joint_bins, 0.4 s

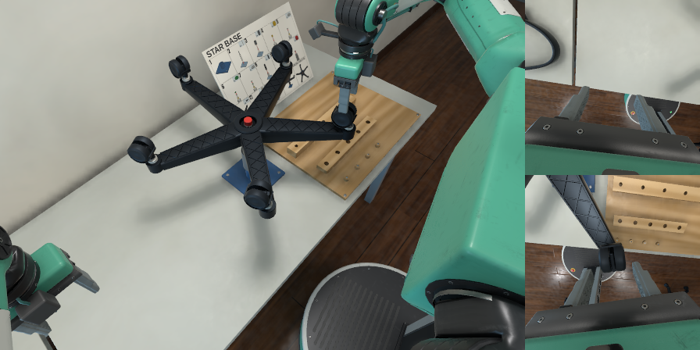R joints 96 59 -80 134 -73 100 -108, 386 -235 334, -8 -1 -100, 9 -100 0, 61. L joints 103 65 -94 98 97 -97 21, 576 420 338, 0 -1 -100, -20 -98 0, 72. Torso joints 629. Base. Camera 243 350 843, 32 -47 -82, -85 -52 -3

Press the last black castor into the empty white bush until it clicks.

115 132 109 133 104 110 128 142 128 128 127 128 128 129 128 166 129 128 128 128
